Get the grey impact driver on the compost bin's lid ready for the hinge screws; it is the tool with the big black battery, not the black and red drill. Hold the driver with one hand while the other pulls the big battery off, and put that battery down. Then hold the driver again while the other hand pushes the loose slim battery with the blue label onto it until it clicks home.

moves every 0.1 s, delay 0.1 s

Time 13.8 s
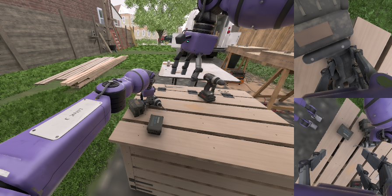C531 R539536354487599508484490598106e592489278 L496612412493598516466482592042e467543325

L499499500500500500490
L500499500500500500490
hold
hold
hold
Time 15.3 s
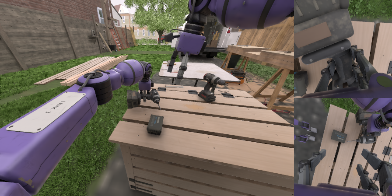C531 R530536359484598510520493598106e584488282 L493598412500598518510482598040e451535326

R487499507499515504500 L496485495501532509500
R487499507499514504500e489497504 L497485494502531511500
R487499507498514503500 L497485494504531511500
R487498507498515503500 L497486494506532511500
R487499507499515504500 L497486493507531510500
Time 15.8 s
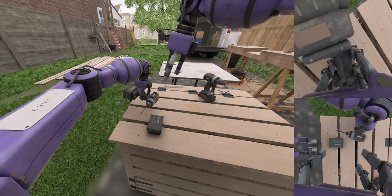C531 R524536364481597512544498590106e579487285 L491594410497597524564484575040e445533326

R487499506499515504500 L499486491508531509500
R487499506498514504500 L500486490509531507500
R487499507498514504500e493501503 L500487490510531506500e465492491
R487499507498515503500e489499504 L499488489511531505500e462493490
R487499507498515503500e487499503 L499487488512532504500e461495487
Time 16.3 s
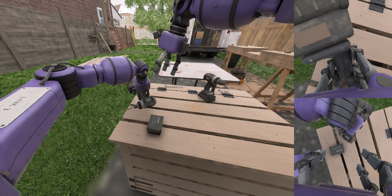C531 R516536369477596514570506572106e572487288 L491590406504590543598489513040e424529321

R487499507498514504500e487500504 L499488486512532502500e459497484
R487498507498514504500 L499487485513531500500e458496480
R487498507498514504500 L498487484513531498500e461500480
R487499507498514504500 L497488484512532496500e462501478
R487500506498514504500 L496489484511531495500e468505480
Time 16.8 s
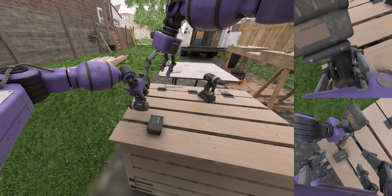C531 R509536374475595516586515549106e565487291 L490586399535578552587494451040e402529311

R488499506498514504500 L496488484510529494500e472509481
R488498506498513504500 L495488485509528493500e477518484
R489499506498512504500 L494489485509527492500e481528486
R488499507498513504500 L492491485508528490500e487538489
R488498507497513504500 L491490485507530488500e497539496
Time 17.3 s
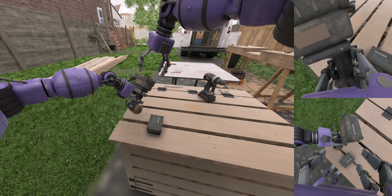C531 R502536378472594518594523525106e558488293 L488584390569564534545499411040e391542303

R487500507497514504500 L489491484506531487500e506536502
R487500507497514505500 L489490484505531486500e516528510
R488499506497513505500 L490491484503530487500e525522516
R490499506498512504500 L491491485502527488500e531515521
R492499504498509503500 L493492488501521490500e530508520
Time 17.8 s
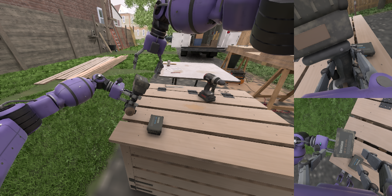C531 R495536382469593520595532499106e551490295 L481582382589544491488505401040e401557308

R495498502499506502500 L496492492500514493500e523503515
R497499500500503501500 L499494494500507496500e513501510
R499499499500501500500 Le505501504
hold
hold
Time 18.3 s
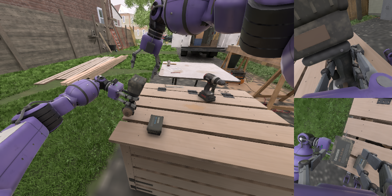C531 R493536384468593521594534491106e549491295 L480582379590536475471507405039e407559312

L499496499501501499500
hold
hold
hold
hold
